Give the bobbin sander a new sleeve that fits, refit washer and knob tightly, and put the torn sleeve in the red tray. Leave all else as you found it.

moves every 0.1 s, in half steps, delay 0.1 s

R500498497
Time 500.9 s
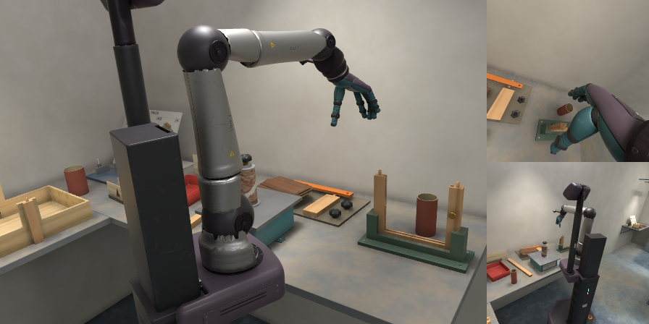C519 R568569529500600500588500548096t515488623i521606624m504606625r487607622l472604602e480513453

B495501500
B482503500
R495498497 B467505500
B456507499
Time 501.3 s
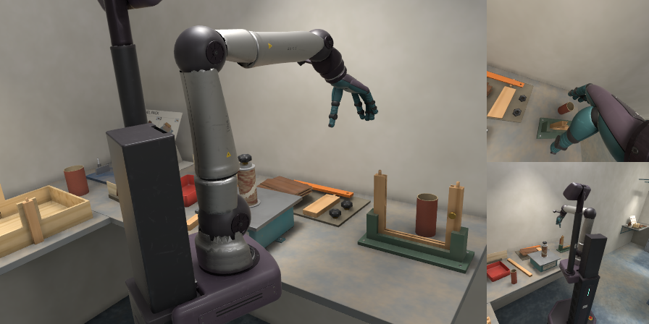C519 R562569526500600500588500548096t515488623i521606624m504606625r487607622l472604602e472513451

B453507499
B459506500
B473504500
B489502500
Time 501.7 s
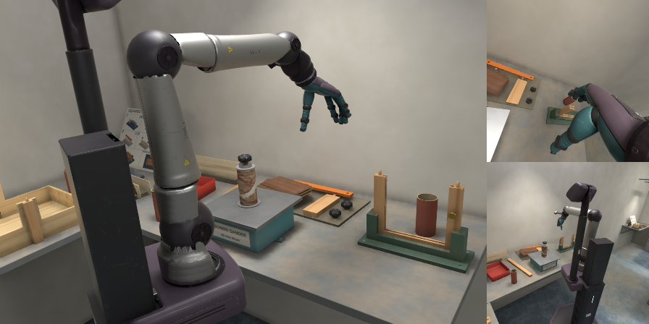C519 R545569520500600500588500548096t515488623i521606624m504606625r487607622l472604602e459513446

hold
hold
hold
hold
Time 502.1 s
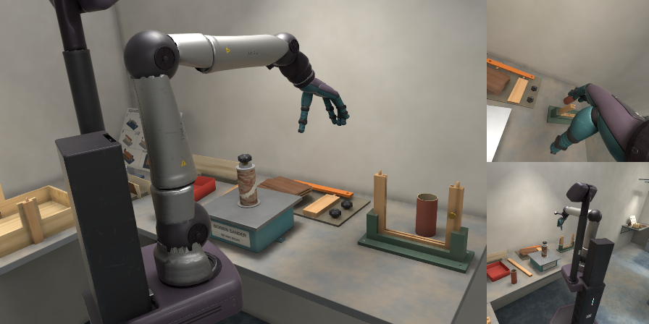C519 R545569520500600500588500548096t515488623i521606624m504606625r487607622l472604602e456513445

hold
hold
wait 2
Ri501500500r500489501l500498501
Ri502500500m501500500r500458494l502476507
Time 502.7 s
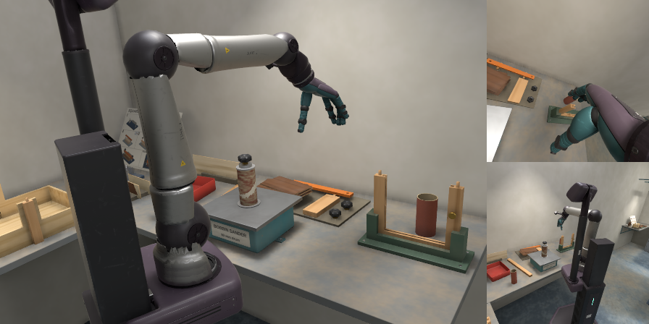C519 R545569520500600500588500548096t515488623i521606624m504606625r487606622l472604602e456513445

Ri502500500m502500500r502437467l506446496
Rm502500500r503449447l507439468
Rr502476457l505461455
Rl501489465
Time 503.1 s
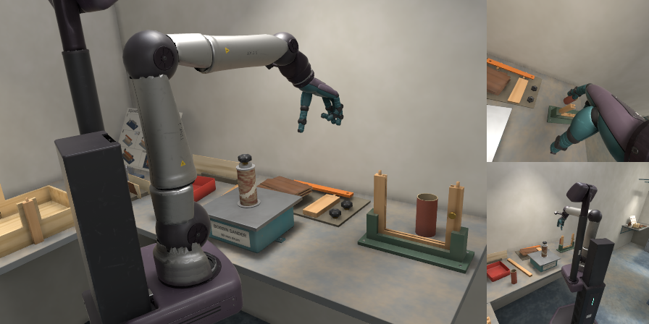C519 R545569520500600500588500548096t515488623i523606624m506606625r490540580l478541587e456513445

Rr500500496l500501484
Rt500501500i501499500m500499500r500501495
R488500502500502500500t500512501i500485501m500488500l501500497
R470502511500504500500i500485501
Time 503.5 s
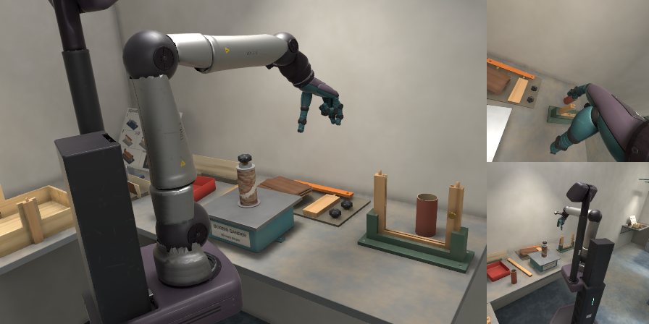C519 R544569520500600500588500548096t515491624i524601625m506603625r490540567l479539561e456513445

R443506522500506500500t500514501i500487500m500488500
R418508535500510500500t500512500i500490500m500488500
R398510542500512500500t500506500i500495500m500489500
R389512547500514500500t500506500i500495500m500495500
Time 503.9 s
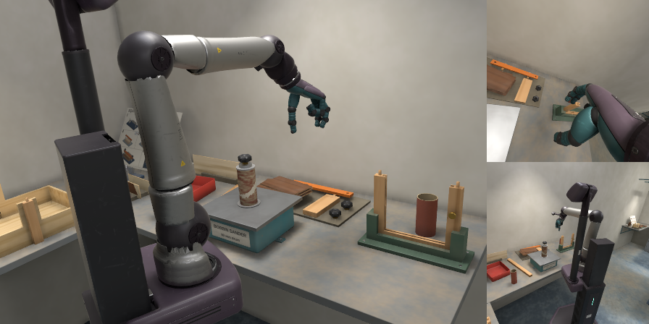C519 R535570524500600500590500544066t515506624i523586625m506588625r490540567l479539560e454513443

R386514549500514500500t500502500i500499500
R386514549500516500500t501512500i500494500m500496500r500500498l500500498
R386516549500516500500t500501500i500499500m500499500r500500499l500500499
R386520549500516500500t500512499i500494500m500493499r500501498l500500499
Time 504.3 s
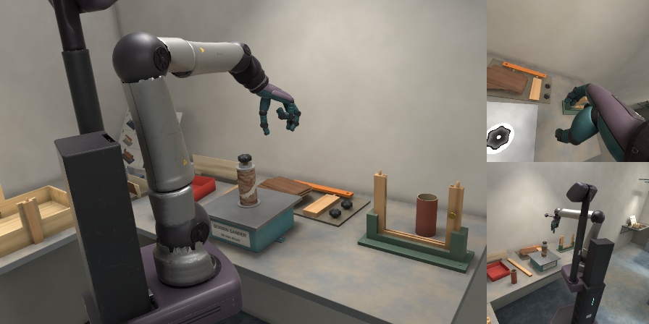C519 R514573534500600500594500535053t516514625i523581625m506583625r490540565l479539559e453513441

R392526544500514500500t499497500i500502500m501500500r500500501l500500501
R404530540500512500500m500501500r500500501
R425534531501510502500
R449534520501508502500m500501500
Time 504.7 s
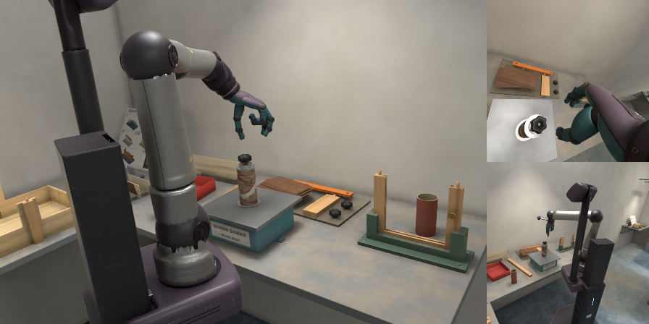C519 R499577541501600500596500529055t515513624i523582625m506582625r490540566l478539560e456513443

R472526510
R487516503
hold
hold
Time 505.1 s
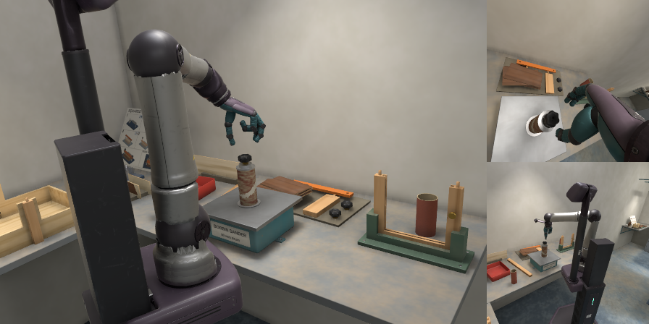C519 R494581543500600500597500526056t514512625i523583625m506583625r490540566l478539560e458513446

hold
R500498497
hold
hold
R502496496
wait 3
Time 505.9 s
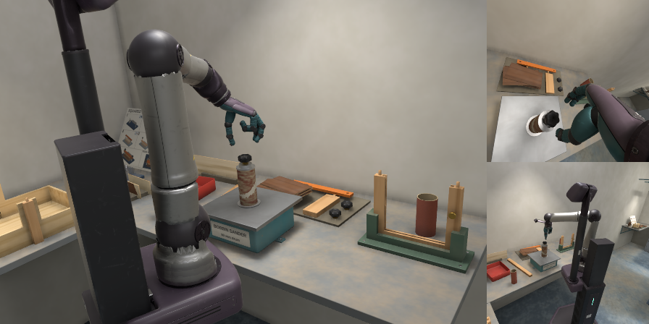C519 R494581543500600500597500526056t514512625i523583625m506583625r490540566l478539560e458513446

R500502497t501501500i500499500m500499500
R498520501t501505500i500495500m500495500
R495542507
R495556507t500504500i500495500m500495500
R495558504t500505500
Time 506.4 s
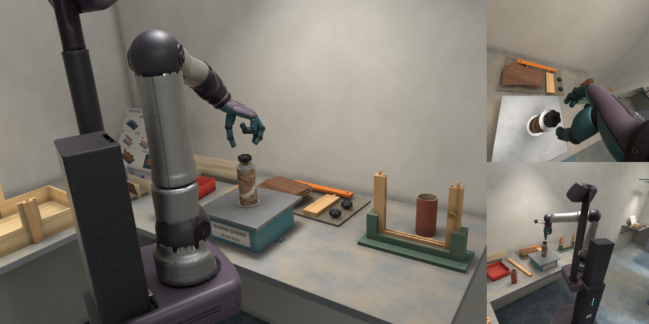C519 R494584544500600500597500526049t515515625i523579625m506579625r490540566l478539560e459513447

R497550500t501516497i500493499m500493498r500501498l501501498
R499542498t500505499i500497499m500497499r500500499l500500499
R499526498t500496500i500501500m500501500r500500501l501500500
Rt500492501r500500501l500500501
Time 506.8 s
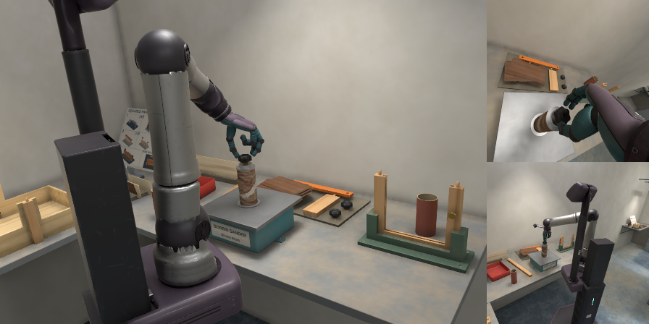C519 R493593545500600500596500526035t516523623i523573625m506573624r490540565l479539559e461513451

Rt499497501i500497501m500497501
Ri500496500
Ri500495500
Ri500495500m500495500
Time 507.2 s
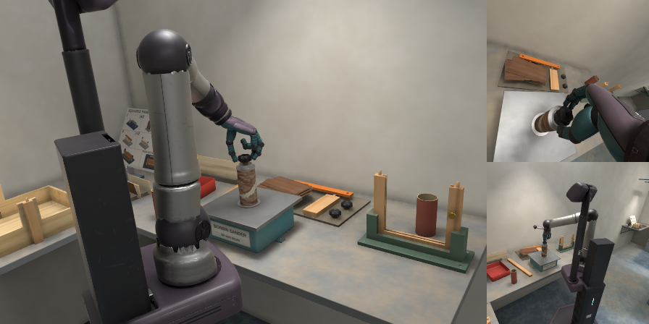C519 R493595545500600500597500526039t515518624i523572625m506572625r490540566l479539559e461513451

Rm500495500
Ri500501500m500495500
Rt501508499i500496499m500497499
Rt502524494i499488497m499490496r500500498l500500498
Rt504537487i498480494m499483492r500500497
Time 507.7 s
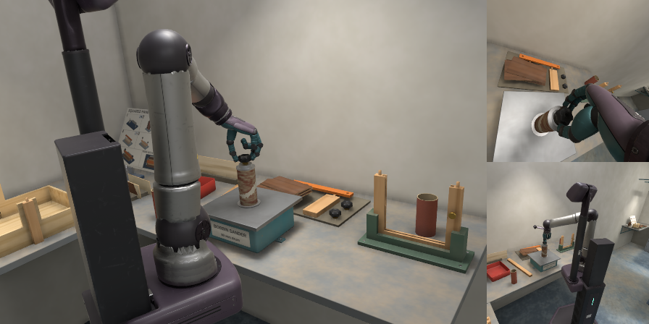C519 R493595545500600500597500526032t515521624i524569625m506568625r490540565l479539559e461513451

Rt502531490i498484495m499485494l501500497
R500498497500480500500t502528491i498484495r500500497
R500498497500442500500r500500497l501501498
R500498497500412500500l501501498
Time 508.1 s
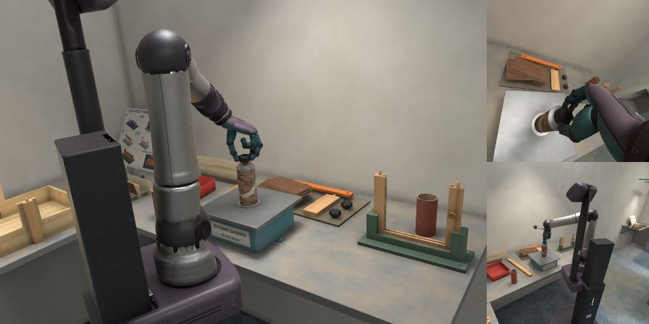C519 R493595545499600500593501537030t516523624i524568625m505567625r490540562l479540556e460513449

R499498496500402500500t501528491r500500497l500500498
R499498496502404499500t502534488i497481494m500482493l500500498
R499498496502410499500t503537485i497479493m500480491r500501497l500500498e489502470
R500498497503416500500t503539484l500501498
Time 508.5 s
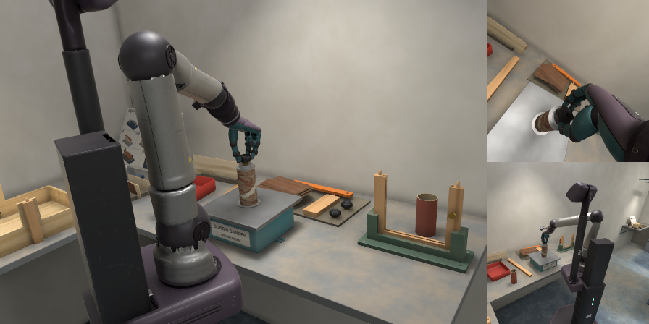C519 R493595545500600499560501580029t515524624i525568625m506567625r490540559l479540553e455513441

R500498497503420500500t503534488i497481495m500482493
R500498497503442500500t501514496i498492498m500492497r500499500l501500500
R500498497502466499500t500499500i499501500m499500500r500499501l500499501
Rt500497500i500503500m499503500
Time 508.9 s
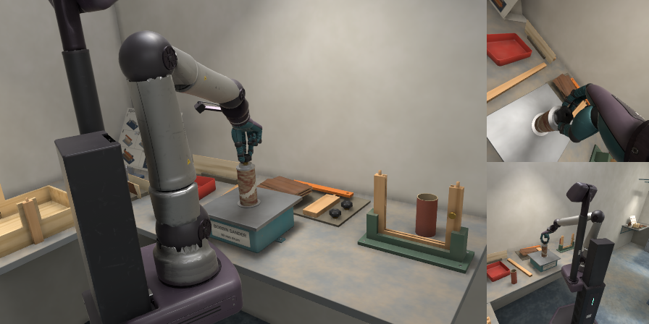C519 R493595545500600500529500596030t515523624i525568625m506568625r490540558l479541552e455513441

Rt500496500i500505500m500505500r500500501
Rt500488500i500514500m501515500r500500503l500500502
Rt500488500i499513500r500500504l501499504
Rt500493500i499508500m501509500r500499503
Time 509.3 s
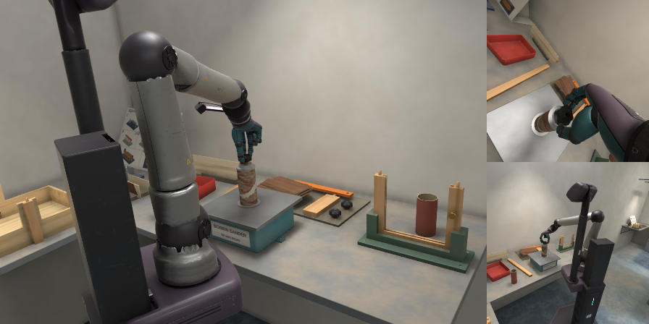C519 R493595545500600500526500597054t516512624i524581626m506581625r490540561l478540555e456513441

Rm500502500r500500502l500500504
Rr500500502l500500502
Rl500500502
Rr500500502
hold
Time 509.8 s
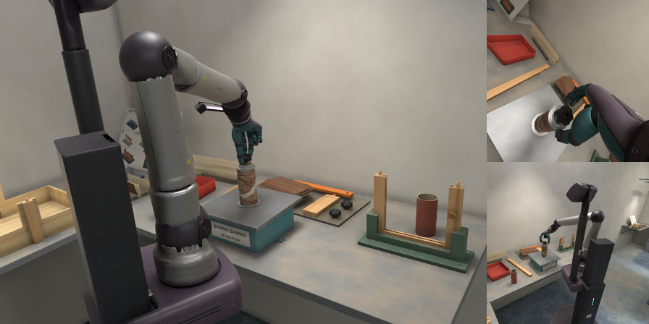C519 R493595545500600500526500597058t515510624i524583626m506583625r490540565l479539559e456513441

Rr500500502
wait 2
R506500513
R511500527
R522500528
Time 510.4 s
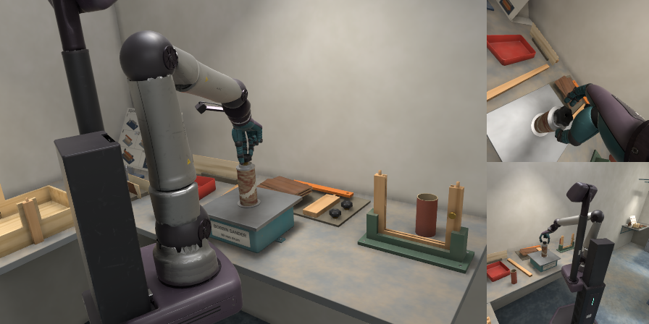C519 R494595546500600500526500597058t515510624i524583626m506583625r491540566l479539559e457513443

R532500521
R537498521t499504500
R534498530t498508501
R522498541t499510501
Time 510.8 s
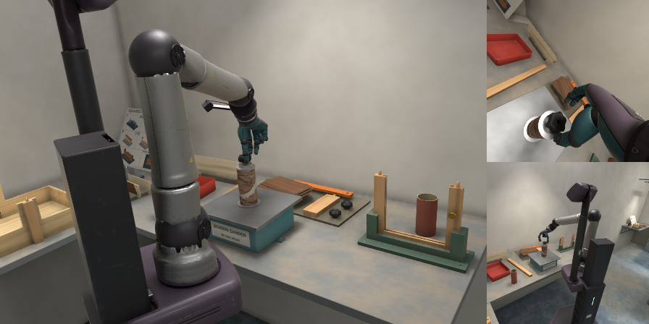C519 R498595550500600499526501597064t515503624i524583626m506583625r491540566l479539559e459513447

R506498546t501512501
R488500543t503512500
R472500535t505509500
R461498518t506505500
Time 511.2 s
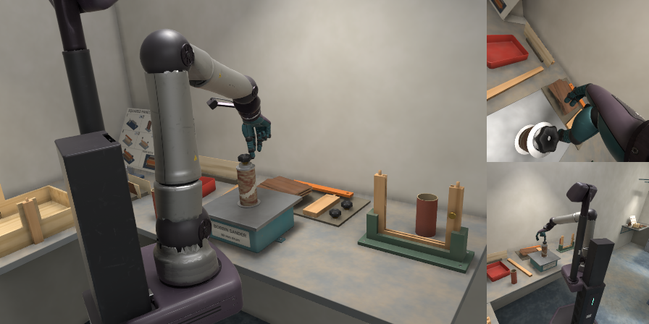C519 R500595557500600499526501597054t511514624i524583626m506583625r491540566l479539559e462513453

R456498502t506501500
R458498482t506498500
R464498467t505495500
R477500455t504492501
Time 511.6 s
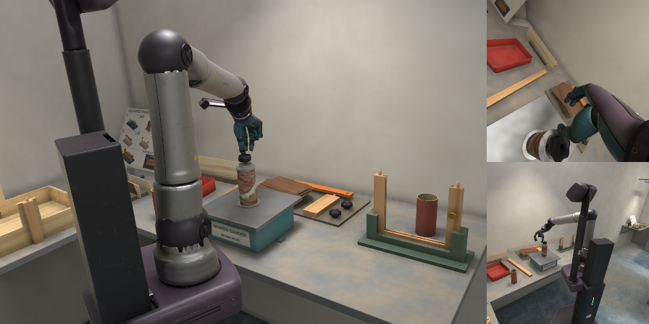C519 R492594557500600500526500597047t518521624i524583626m506583625r491540566l479539559e461513451

R490500449t501489501
R510500451t497488501
R526500459t494489500
R539500475t492491500
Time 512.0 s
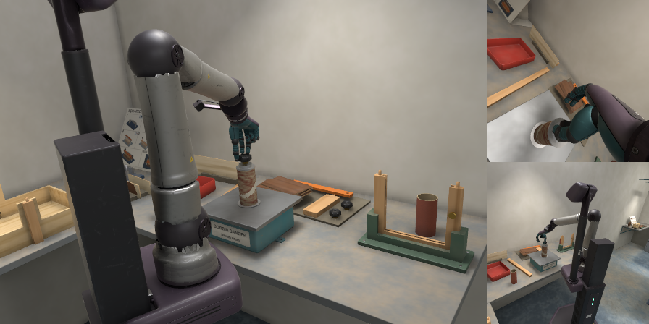C519 R491594551500600500526500597056t523512625i524583626m506583625r491540566l479539559e458513446

R545500492t491495499
R543498512t491500499
R535498525t492504499
R521498537t494507500
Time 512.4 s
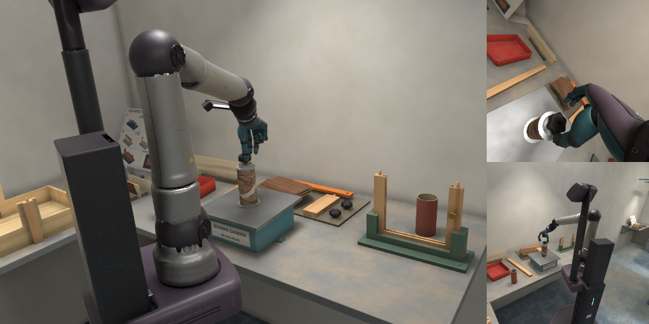C519 R499595551500600500526500597065t513503624i524583626m506583625r491540566l479539559e459513448

R506498543t498508500
R489498541t501508501
R475498535t504509501
R464498519t507508501
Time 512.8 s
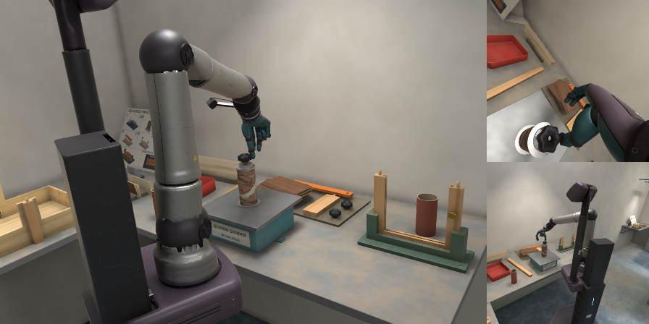C519 R499594558500600500526500597058t507510624i524583626m506583625r491540566l479539559e462513454

R456498502t509505501
R455500482t509501501
R461500467t508497500
R474500454t506493500
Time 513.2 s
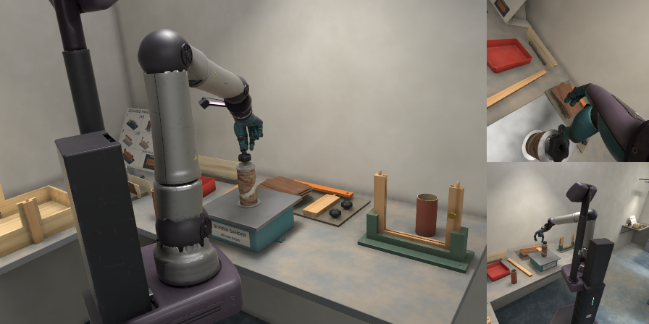C519 R493594558500600500526500597048t514520624i524583626m506583625r491540566l479539559e461513453

R492500448t503490500
R512500450t499488501
R526500459t496488500
R539500475t493490500
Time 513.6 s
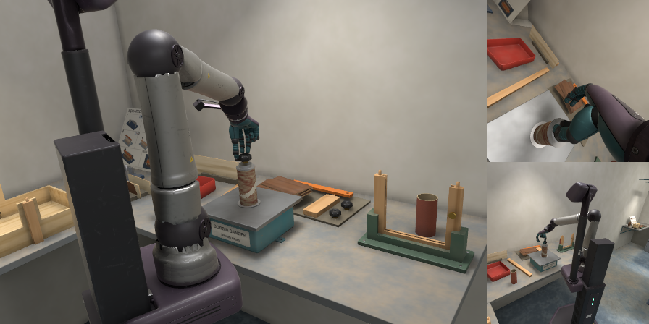C519 R492594550500600500526500597057t523511624i524583626m506583625r491540566l479539559e458513445

R544500491t491494500
R543500509t491499500
R535498525t492503500
R523498538t494507500
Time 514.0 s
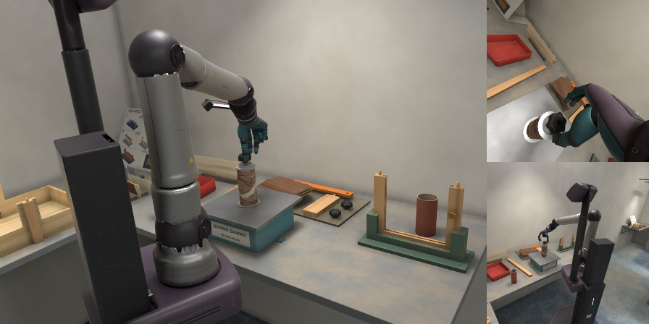C519 R499594551500600500526500597067t514501624i524583626m506583625r491540566l479539559e459513448

R508498545t496510500
R489498541t500511500
R473498534t503511500
R461498518t506508501
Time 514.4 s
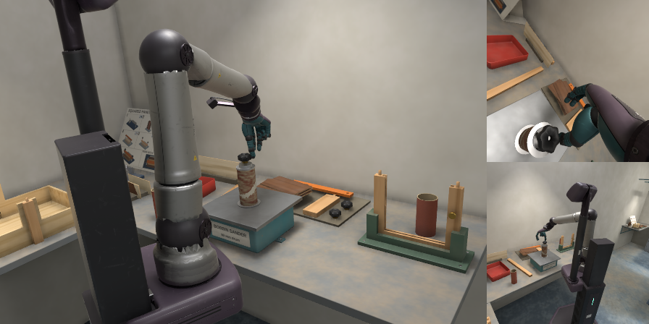C519 R499594558500600499526500597057t507511623i524583626m506583625r491540566l479539559e462513453

R456498502t508505501
R456500484t509501501
R461500467t508497501
R477500455t506493501
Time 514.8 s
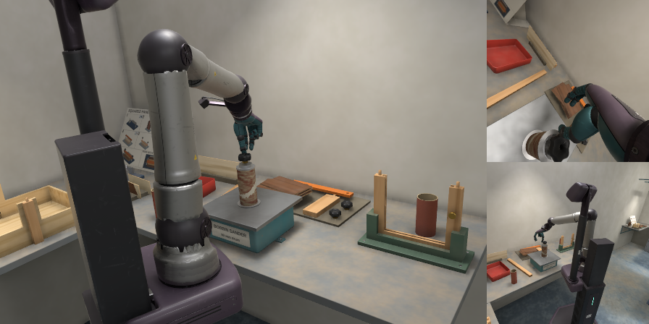C519 R492594558500600500526500597047t516521624i524583626m506583625r491540566l479539559e460513451

R492500448t503489501
R510500451t499487500
R526500459t495487500
R539500475t493490499
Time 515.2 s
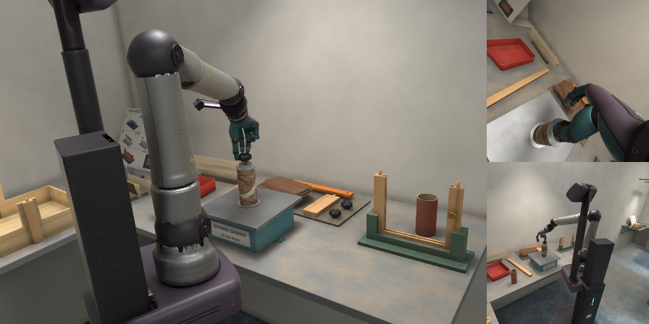C519 R491594551500600500526500597055t523513625i524583626m506583625r491540566l479539559e458513446

R544500491t491495499
R541500511t491500500
R535498525t492503500
R524498537t494506500
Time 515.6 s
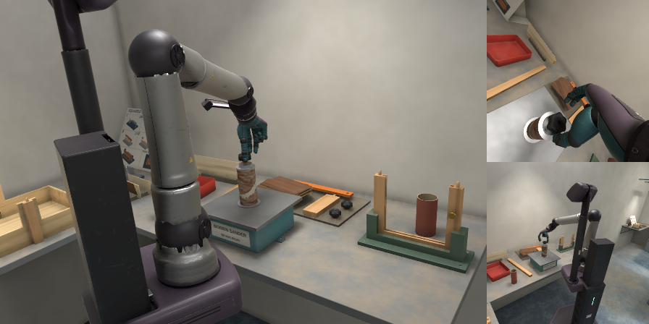C519 R499594551500600499526500597067t514501624i524583626m506583625r491540566l479539559e459513448

R509498544t497509500
R489498541t500510500
R473498534t504510501
R462498520t506509501
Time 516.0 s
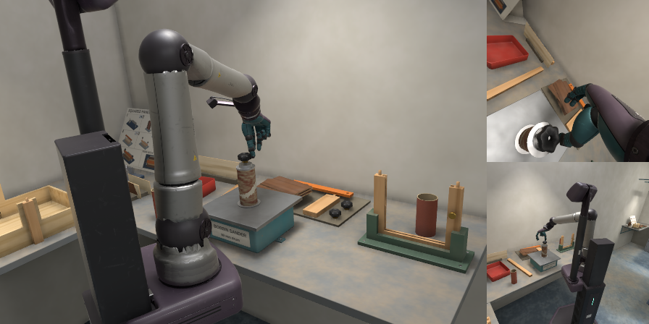C519 R500594557500600499526501597060t507508623i524583626m506583625r491540566l479539559e461513453

R456498502t508506501
R456500484t509501501
R461500467t508497501
R475500456t507493501
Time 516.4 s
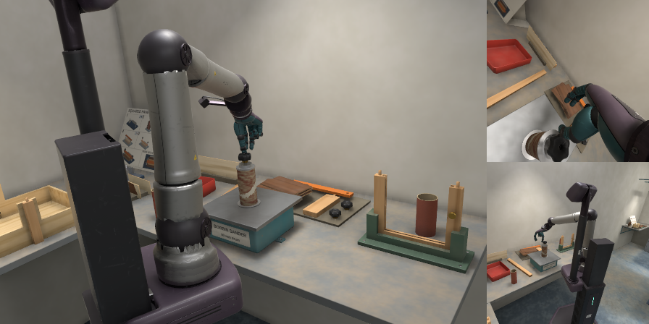C519 R493593558500600500526500597047t514521624i524583626m506583625r491540566l479539559e461513452

R492502448t503490500
R512500450t500488500
R526500459t495488500
R537500476t493491500
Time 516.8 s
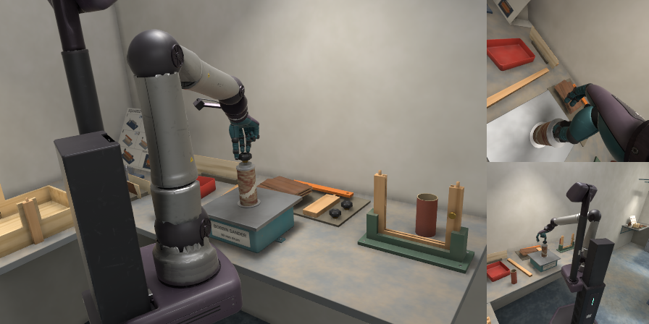C519 R492593551500600500526500597057t523511624i524583626m506583625r491540566l479539559e458513446

R540500489t492497500
R529500485t493502500
R509498475t496505500
R485498471t498506500
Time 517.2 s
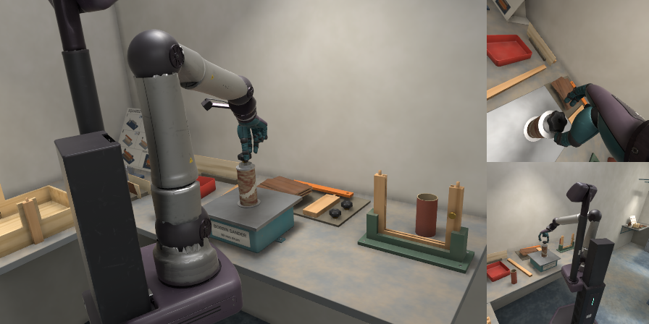C519 R497594548500600500526500597063t514505624i524583626m506583625r491540566l479539559e458513445

R470498475t501504500
R474498483t502503500
hold
R493500495
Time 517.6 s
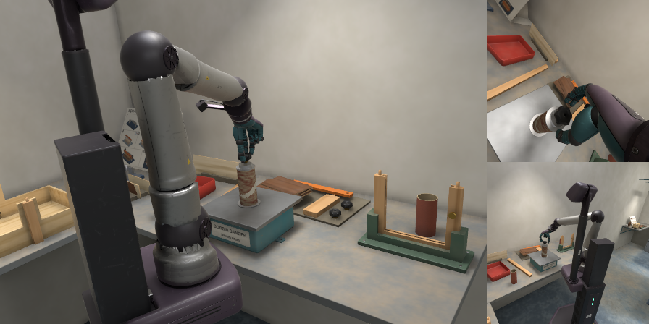C519 R494593545500600500526500597058t514510624i524583626m506583625r491540566l479539559e456513441

hold
hold
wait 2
Rt500505500i500495500m500495500
hold
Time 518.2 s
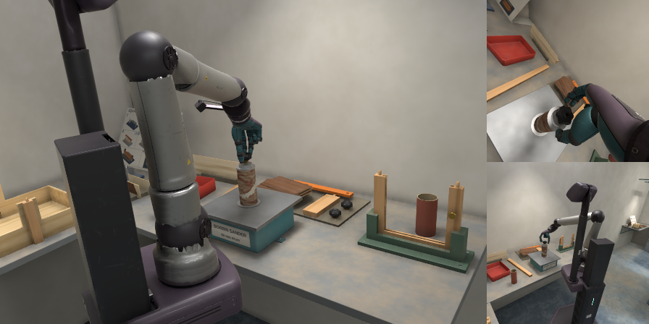C519 R493594545500600500526500597057t515511624i524583626m506583625r491540566l479539559e456513440

Rt500505500i500495500m500495500
Rt500504500i500495500m500495500
Rt500504500i500494500m500495500
Rt500504500i500494500m500495500
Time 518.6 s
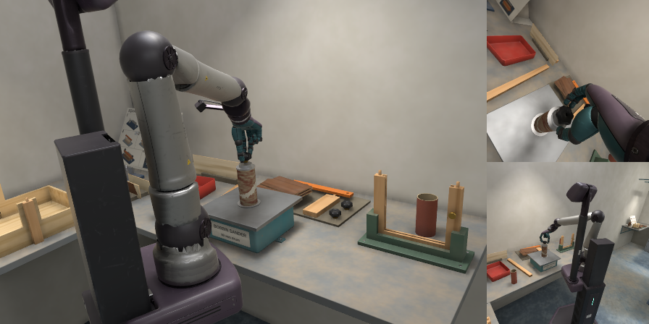C519 R493594545500600500526500597046t515516624i524577626m506577625r491540566l479539559e456513440

Rt500504500i500494500m500495500
Rt500504500i500494500m500495500
Rt500504500i500499500m500495500
Rt500504500m500495500
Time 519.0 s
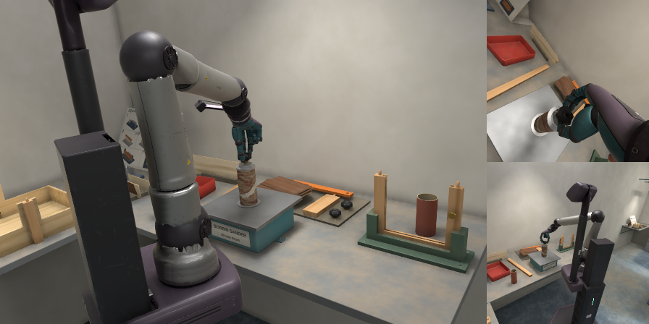C519 R493593545500600500526500597034t515521624i524570626m506570625r491540566l479539559e456513440

Rt500499500m500495500
Rt500507499i499492499m500496499r500501499
Rt501515497i499488498m500493497r500500497l500500498
Rt502523494i498486496m500490495l501500497
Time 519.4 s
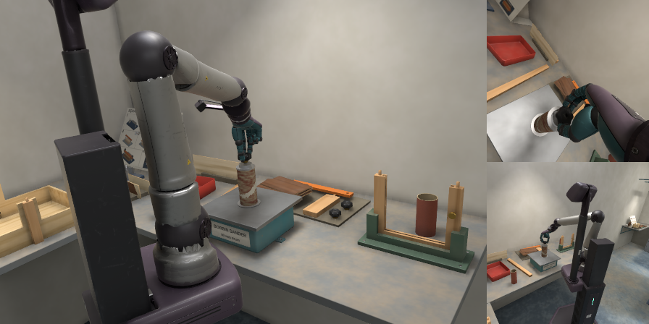C519 R493593545500600500526500597033t515521624i524570626m506568626r491540566l479539559e456513440

R501498494500496500500r500500497
R501498494500474500500r500500497l501501497
R502498496500448500500
R500496497500430500500t501521494m500490496r500500497l500500498
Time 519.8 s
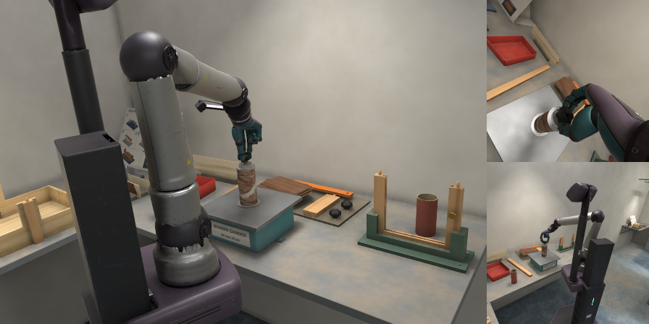C519 R493594545500600500522500597030t516524624i524569626m506568625r491540562l479539556e456513441

R500494497501414502500r499500497l500500498
R500492497501398502500
R502492499501396502500m500489496r500501498l500501498
R502494499503424500500e522504564
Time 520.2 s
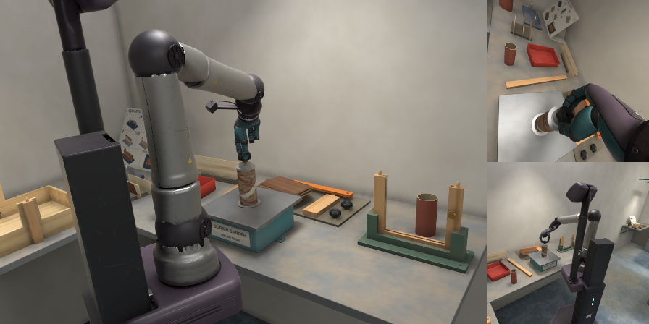C519 R493593545500600499469501595030t515524624i524569625m506568625r490540559l479540553e461513451

hold
R500498497501484502500r499501499l500501499
hold
R500498497
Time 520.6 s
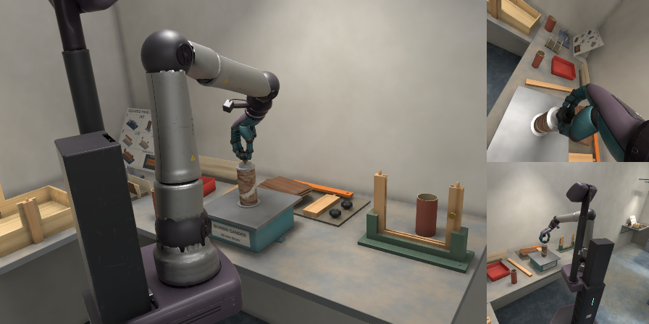C519 R493593545500600500447500585030t515524624i524569625m506568625r490541557l479541552e462513455

Rr500501499
hold
R500488497500504500500
R500474497500508500500
